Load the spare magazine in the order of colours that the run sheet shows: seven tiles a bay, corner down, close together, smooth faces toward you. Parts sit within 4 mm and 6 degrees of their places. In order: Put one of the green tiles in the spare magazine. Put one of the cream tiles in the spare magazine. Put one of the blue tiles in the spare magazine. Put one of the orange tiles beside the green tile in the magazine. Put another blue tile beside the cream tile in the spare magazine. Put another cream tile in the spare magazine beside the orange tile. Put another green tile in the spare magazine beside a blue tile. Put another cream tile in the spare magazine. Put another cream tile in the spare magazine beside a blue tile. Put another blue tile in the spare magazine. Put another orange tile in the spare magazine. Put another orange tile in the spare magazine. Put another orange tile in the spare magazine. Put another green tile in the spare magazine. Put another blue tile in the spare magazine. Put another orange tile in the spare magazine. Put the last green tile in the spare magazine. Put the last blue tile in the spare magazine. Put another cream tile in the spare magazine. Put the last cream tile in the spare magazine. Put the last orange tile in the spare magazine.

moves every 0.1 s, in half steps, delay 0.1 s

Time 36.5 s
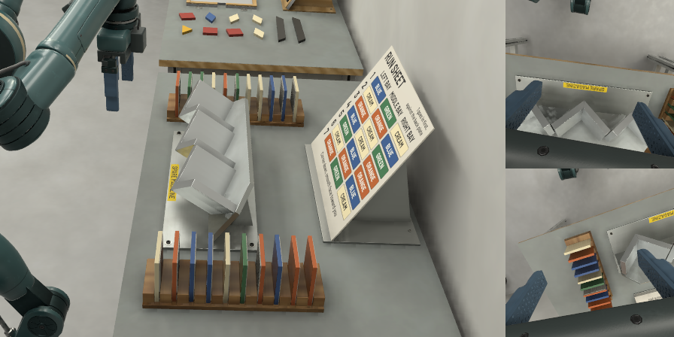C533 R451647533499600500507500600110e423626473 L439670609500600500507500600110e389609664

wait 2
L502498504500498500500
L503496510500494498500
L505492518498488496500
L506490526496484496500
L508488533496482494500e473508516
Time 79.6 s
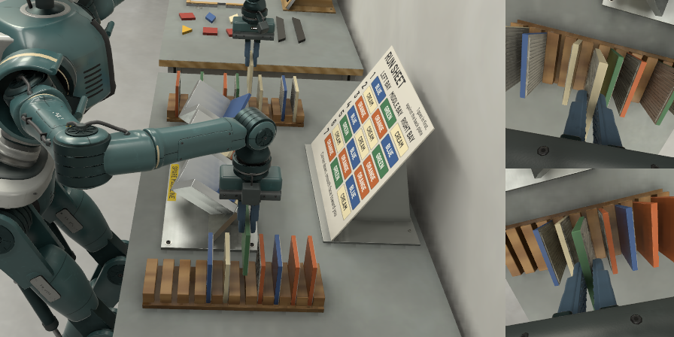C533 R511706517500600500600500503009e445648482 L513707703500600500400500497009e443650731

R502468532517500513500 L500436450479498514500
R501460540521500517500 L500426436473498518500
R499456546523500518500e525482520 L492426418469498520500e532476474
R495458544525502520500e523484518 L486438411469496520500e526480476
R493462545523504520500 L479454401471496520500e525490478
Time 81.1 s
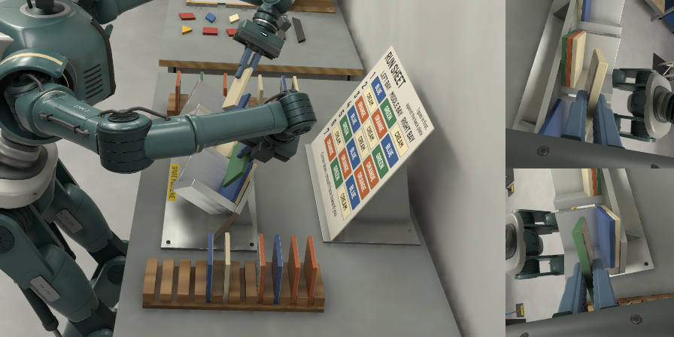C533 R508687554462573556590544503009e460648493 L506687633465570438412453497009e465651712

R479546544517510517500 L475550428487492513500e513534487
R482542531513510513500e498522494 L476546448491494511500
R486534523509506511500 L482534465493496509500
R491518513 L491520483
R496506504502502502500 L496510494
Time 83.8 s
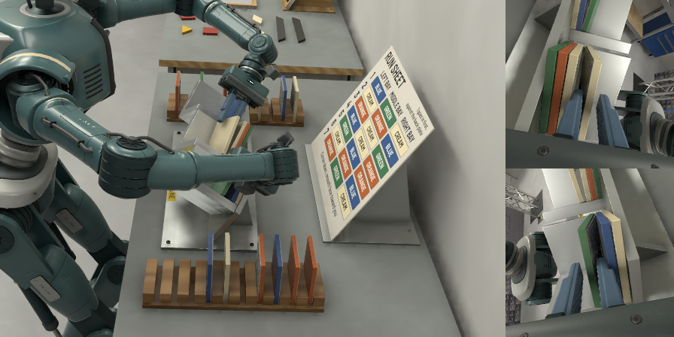C533 R503705561457558569582557503018e460657491 L498705618462558428418443497019e467662711

R515476435489492489500 L538460584509506491500
R502496442483488481500e483474489 L541472593515510485500
R489512451476486478500e479478485 L539484598521514481500e492466507
R485518455474486478500e475484482 L535492596525514478500e492466505
R483520455477488480500 L531502594527512478500e489472509
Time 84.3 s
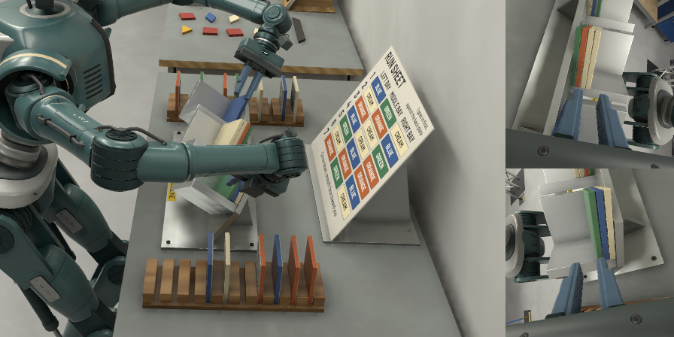C533 R504702547460571558588547503018e457653489 L508697638464569437412452497018e464656714

R485520455476490478500 L527516596529512480500e487482511
R485520457474490478500 L523526597529512480500e485486513
R485518459474490478500 L519532595531510480500
R485518457474492478500 L517534595531508478500
R485518457474494478500 L517534595531506478500
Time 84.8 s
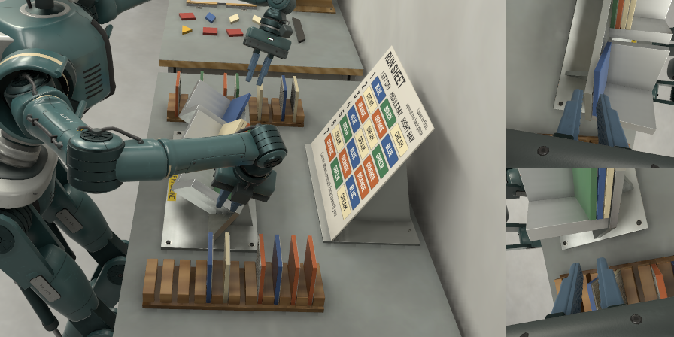C533 R500707536472589537596529503018e449651484 L515701663474588460405470497018e461651717

R485516457474494478500 L517534595529506480500
R485518457472494478500 L517536595531504480500e477492520
R487516459475496480500 L516534591529504480500
R487514461477498482500 L516530587527502480500
R490510467479498483500 L513526575525500484500
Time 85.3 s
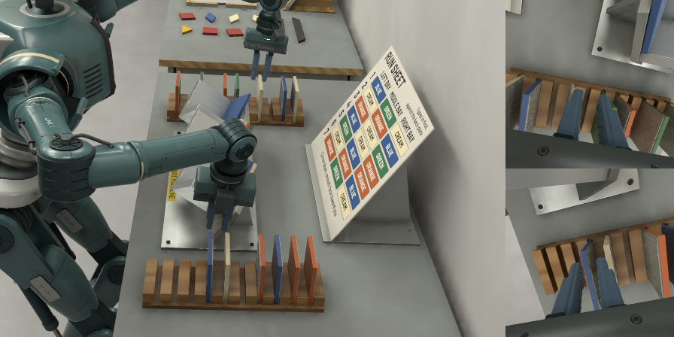C533 R496712525490599513599510503018e438652478 L519710688490598486401490497018e454650723

R492508474483500485500 L510520557519500489500
R495506482489500491500 L507510536511500491500
L503506516506500496500
L502502504
hold
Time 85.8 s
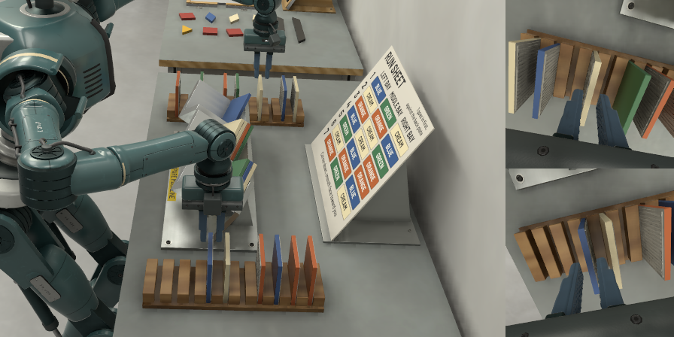C533 R494714519500600500600500503018e433654476 L522715701500600500400500497018e451651726

hold
R502510494 L499508508
R501522486 L499520514
R499538488 L501538512
R500546496 L500548504
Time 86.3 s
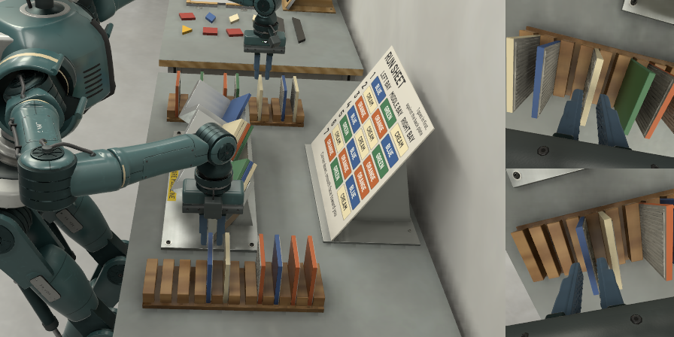C533 R495717517500600500600500503018e432655476 L522718703500600500400500497018e451653726

R500542500 L500542500
R500528502 L500528500
R500514500 L500512500
hold
hold
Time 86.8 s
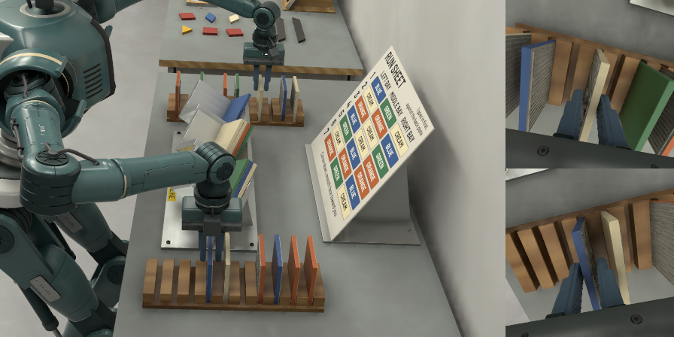C533 R495725517500600500600500503018e433657476 L522725703500600500400500497018e451656726

L500500500
R500498500500500500482 L500500500500500500482
hold
R500500500
hold
R500498500 L502498500
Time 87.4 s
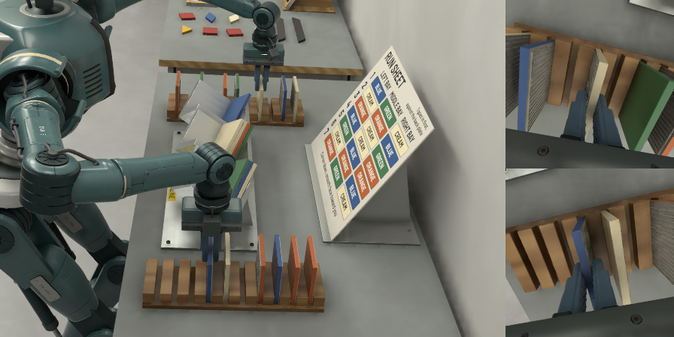C533 R494725517500600500600500503009e433657476 L521726703500600500400500497010e451656726

R500488500 L502488500
R500476500 L502476500
R502464500 L500462500e498480500
R502452500 L500452500
R502430500 L500432500
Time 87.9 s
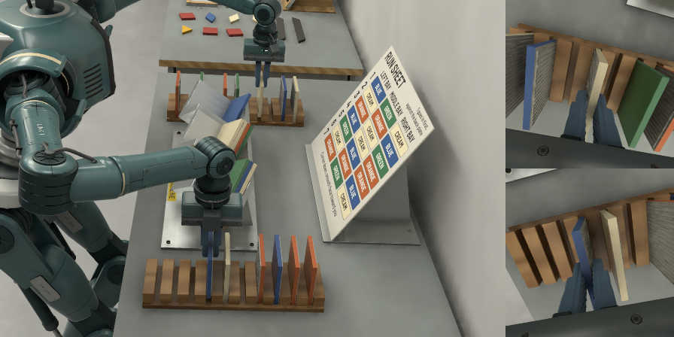C533 R494720517500600500600500503009e432656476 L522720703500600500400500497009e451652726

R500418500e494480500 L500420500
R498444500 L500440500
R500478500
hold
hold
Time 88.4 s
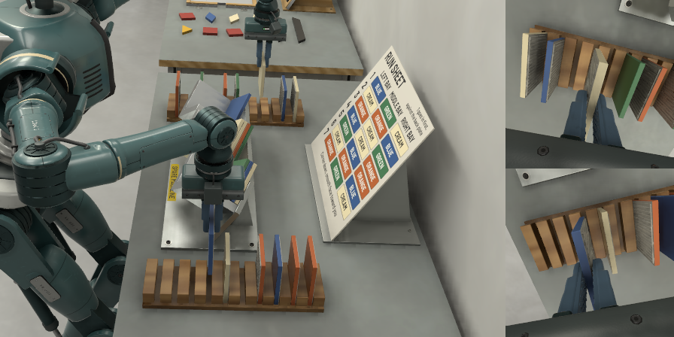C533 R494707517500600500600500503009e432653476 L522707703500600500400500497009e450649726

R505482516504500504500 L495490490494500504500
R512464531511502507500 L493480480488500507500
R520444551517502513500 L492468470483500511500
R523434567523502516500 L487462463477498516500
R524430583525502518500 L487456457473498518500
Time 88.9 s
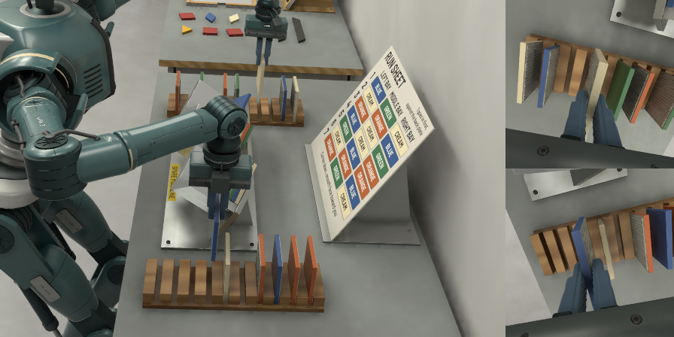C533 R497700523495600507600505502009e437650478 L521704700495600493400495497009e451649725

R522438591527504520500 L485458459473496518500
R517452599527506520500e557470542 L483458459475496518500e511490489
R513462605525506520500 L481462455475496518500e513492489
R510472608525506520500 L479466453475494520500e509498491
R508482610525506518500 L477472452475494520500e506504496
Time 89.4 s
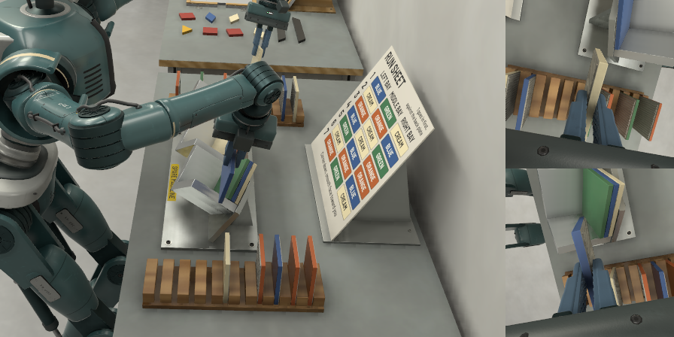C533 R502685550476591533597524502009e455641491 L516692687478592468403476496009e455647722

R508490610525508518500 L476478448477494520500e502506498
R508494612525508518500 L474484446477492518500
R506500610525510518500 L474492444475490518500
R504506610525510518500 L474502442475490520500
R498516608523512520500 L476516438477490520500
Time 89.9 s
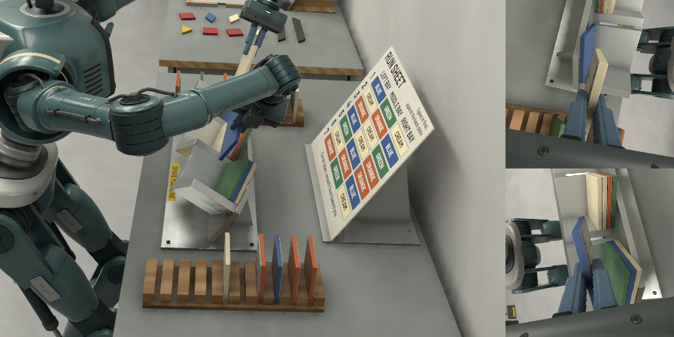C533 R504683576466578552592539503009e466643500 L510688675468580449408461496009e455649722

R489530601521512521500e532530534 L478530437477490518500
R478542584517510519500e524532524 L478544443479490516500
R471550566511508517500e517534517 L479550451481490513500
R473546548509506513500e515532515 L483544463487492511500
R478538534507504510500 L488532473491494509500
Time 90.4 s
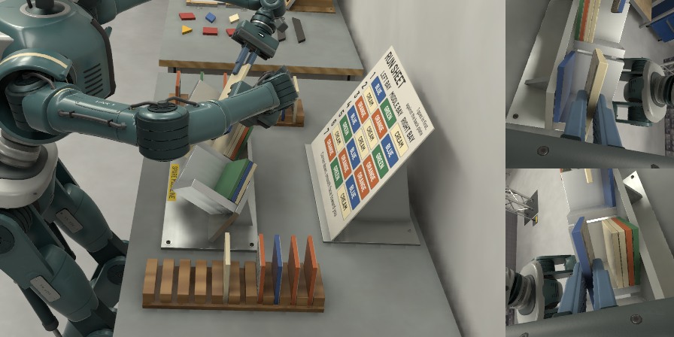C533 R500692602458561568583555502009e474652509 L503698658462561431416445497009e454659724

R489520515 L493516486494496504500
R494506504
hold
hold
R498516498 L496514500
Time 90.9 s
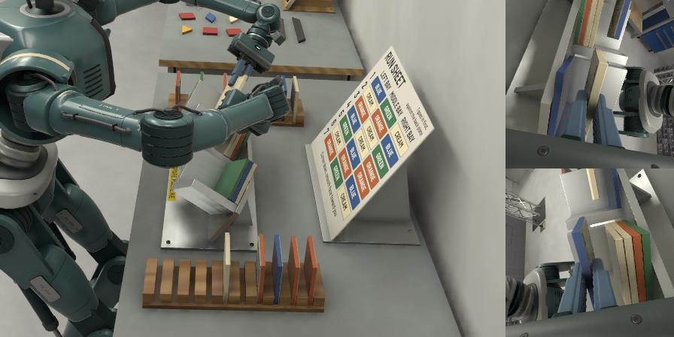C533 R498696605458558569582557502009e475654509 L502702656462558428418443497009e454660724

R494530498 L494530500e498502500
R492538499 L492538501e498506502
R492532499 L494530500
R492522501 L492522501
R492510501 L494510500
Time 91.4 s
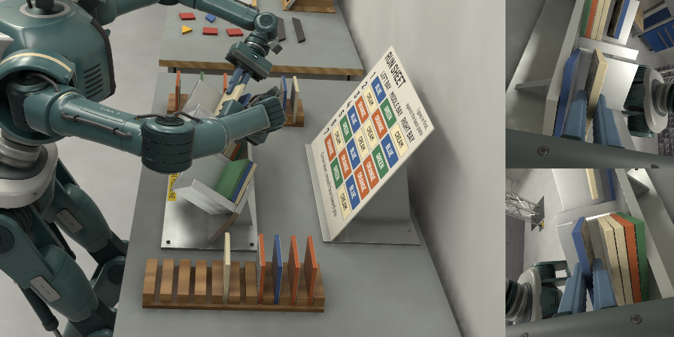C533 R497703605458558569582557502009e475657509 L500708656462558428418443497009e454662725

R496504498 L496504500
hold
hold
hold
R500500500500500500514 L500498500500500500515
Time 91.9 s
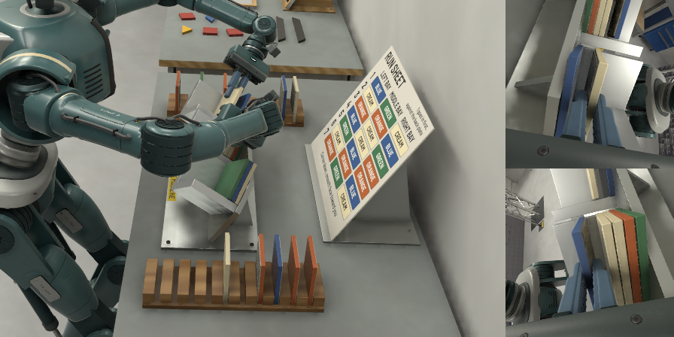C533 R496705605458558570582557502009e475658509 L500710656462558428418443497009e453662725

R500500500500500500509 L500498500500500500509
hold
hold
R500496498 L500498502
R509486485 L507488514
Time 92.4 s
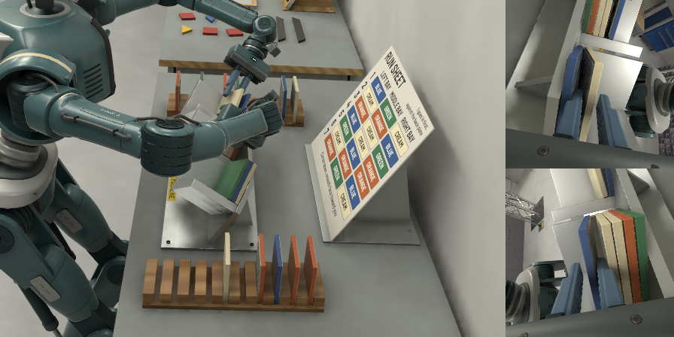C533 R496705605458558569582557502018e475658509 L500710656462558428418443497019e453662725

R520474469 L514476531
R532462444498498498500 L514468553504502496500
R539454427494496496500 L505466568509506491500
R544460413487492489500 L482482563517510487500
R543474405483488483500e489466491 L461504551523514482500
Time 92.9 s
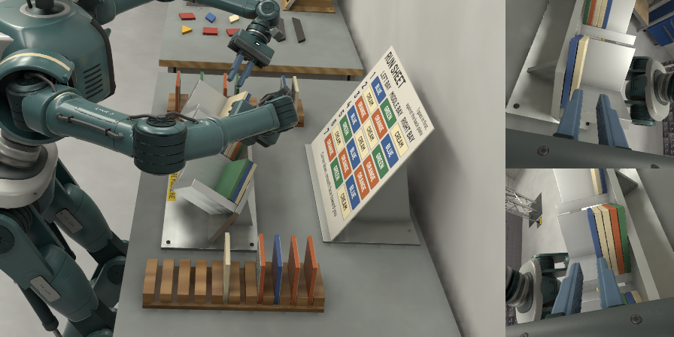C533 R503696592458561567583555502018e472655505 L502703668463563432416446497018e451660726

R543484399479486479500e489466493 L449516544525514480500
R543494399475486480500e492470497 L449518542525512480500
R543510401472486478500 L449518542527510480500
R543524403472488476500 L449518542527510480500
R541534405472488476500 L449518542527510480500
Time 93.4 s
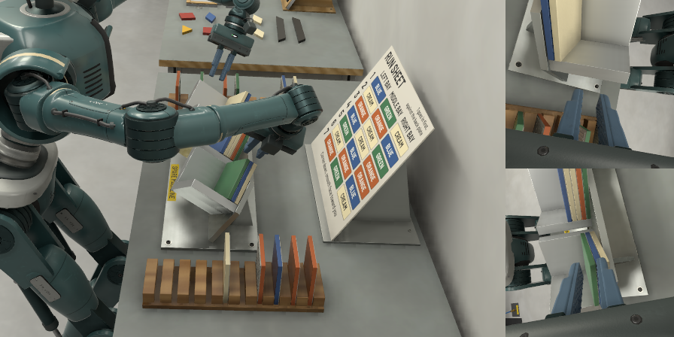C533 R515695564466582546593537503018e469647502 L487708680471584455406466496018e435657736

R542540407472490476500 L451518540527510480500
R544542407472492476500 L451518540529508482500
R546542407470492474500e493496492 L451516542529506482500
R544540409470494474500e493494492 L451514542529504480500
R544538409472494476500e491498491 L451516542529504480500
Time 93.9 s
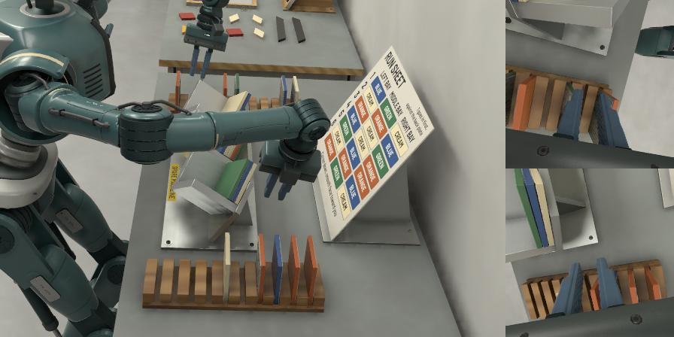C533 R525705541481595523598519503018e467647501 L476712690484596477402482497018e421659740

R540538413474496478500e493502490 L453514539527504482500
R539534421475498480500 L456512535525502484500
R530526438479498481500 L466510528519500487500
R521518454485500487500 L475508522513500491500
R512512475493500492500 L487504511508500495500
